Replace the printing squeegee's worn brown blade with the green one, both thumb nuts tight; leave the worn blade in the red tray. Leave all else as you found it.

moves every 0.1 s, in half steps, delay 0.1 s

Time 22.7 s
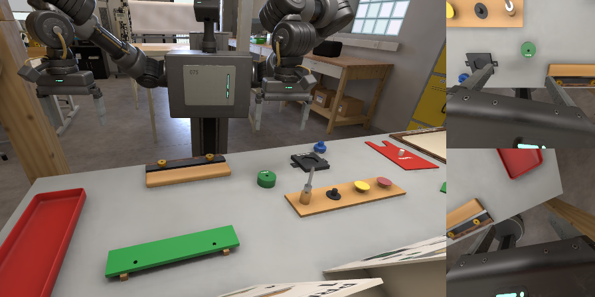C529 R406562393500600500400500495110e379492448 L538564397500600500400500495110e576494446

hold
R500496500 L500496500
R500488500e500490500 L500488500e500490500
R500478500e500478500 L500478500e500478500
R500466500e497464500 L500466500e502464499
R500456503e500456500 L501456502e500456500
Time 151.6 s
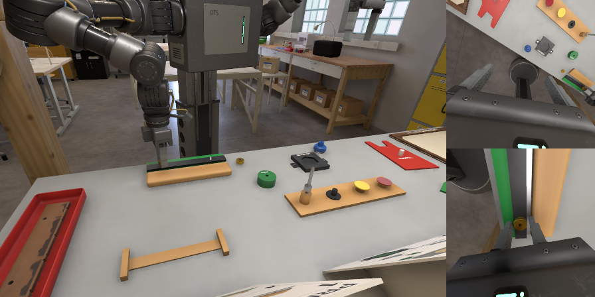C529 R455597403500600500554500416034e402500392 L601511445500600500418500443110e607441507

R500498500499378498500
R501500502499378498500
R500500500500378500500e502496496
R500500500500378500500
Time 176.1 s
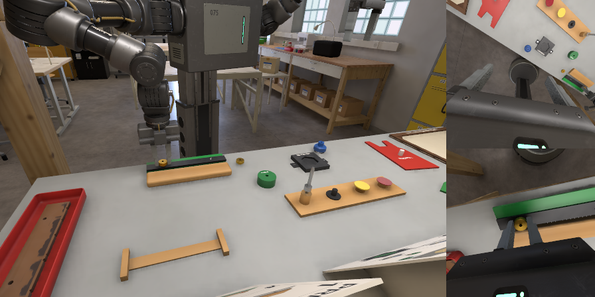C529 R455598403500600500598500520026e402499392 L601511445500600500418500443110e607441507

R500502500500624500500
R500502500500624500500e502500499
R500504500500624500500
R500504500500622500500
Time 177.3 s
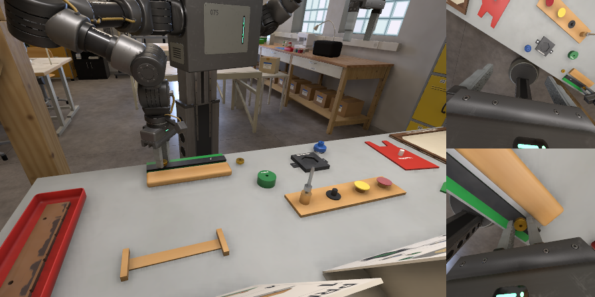C529 R455598403500600499465500406025e402501392 L601511446500600500418500443110e607441507

R498508501501502502500
hold
hold
hold
R498508501500516500500
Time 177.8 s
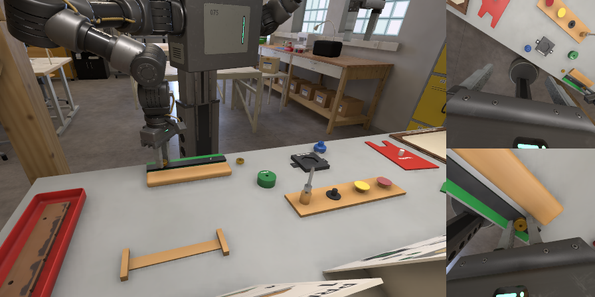C529 R455598403500600500464500407025e402501392 L601511446500600500418500443110e607441507

R498510501500530500500
R498510501501538502500
R498510501501538502500
R498510501502526499500
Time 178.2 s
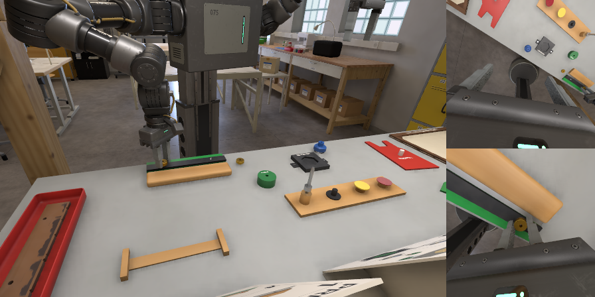C529 R455598403500600499451499413025e402501392 L601511446500600500418500443110e607441507

Re502498499
hold
R498510501501504502500
hold
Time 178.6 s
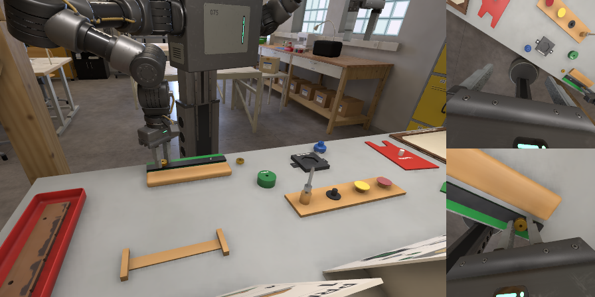C529 R455598403500600500442500418025e402501392 L601511446500600500418500443110e607441507

hold
hold
R498506501
R498502501500502500515
hold
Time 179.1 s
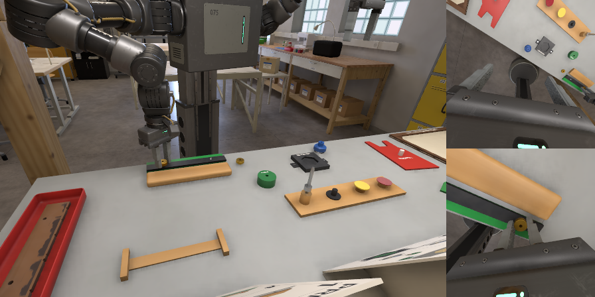C529 R455598403500600500441500419025e402501392 L601511446500600500418500443110e607441507

hold
hold
hold
R500492500
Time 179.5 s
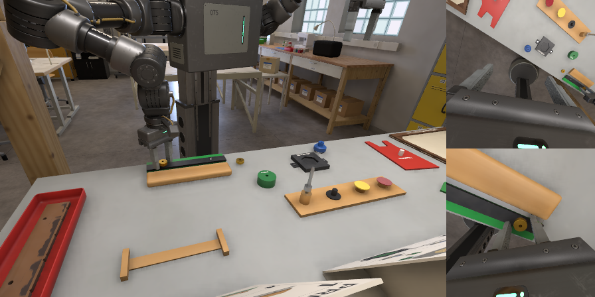C529 R455599403500600500441500420040e402501392 L601511445500600500418500443110e607441507

R500486500
R500476500
R501472502500496500500
R506478500500478500500
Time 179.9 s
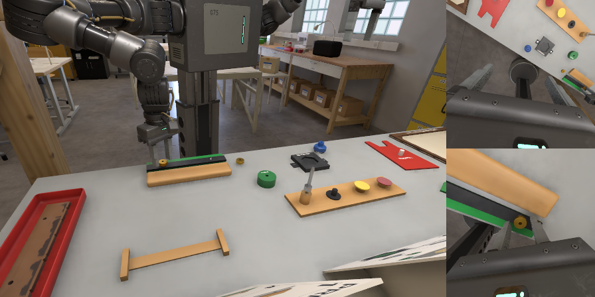C529 R455595403500600500441500419040e402499392 L601511445500600500418500443110e607441507

R513490499500454500500
R529498496501422502500e532492485
R546502494501396502500e557492477
R566500493500382500500e577492472
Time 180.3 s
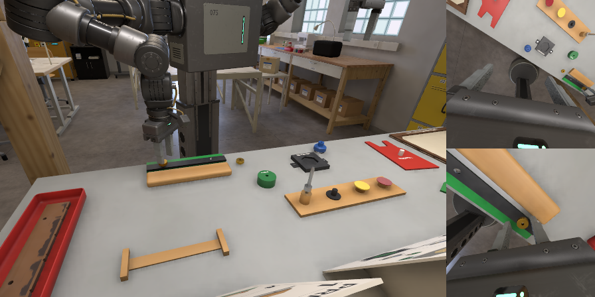C529 R458593402500600500475500403040e404498391 L600511445500600500418500443110e607441507

R580500497500378500500e587492472
R588500500500376500500
R586500504500378500500
R586500507500378500500
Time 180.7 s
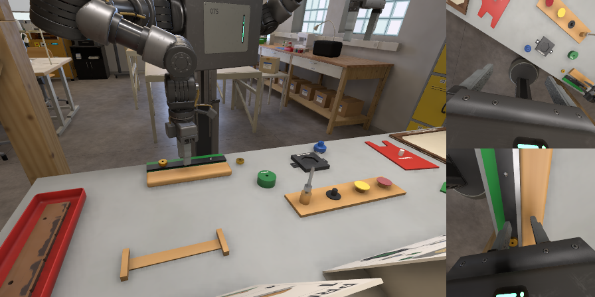C529 R474593402499600500554500416040e420496386 L601511445500600500418500443110e607441507

R587498511499376498500e591492489
R584500517500378500500e595488493
R584500522500378500500e598490499
R585498527500378500500e593496503
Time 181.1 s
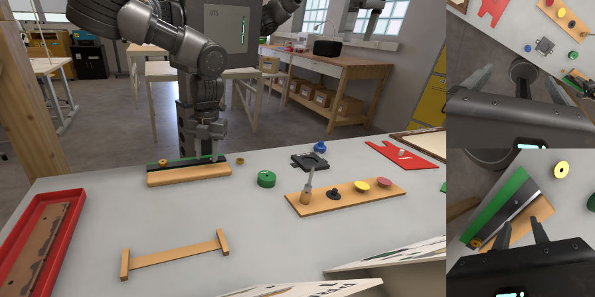C529 R490593404499600500599501484040e439495384 L601511445500600500418500443110e607441507

R583500531502378499500e589494507
R579500532502378499500e588490513
R573500534500378500500
R560502532499380498500
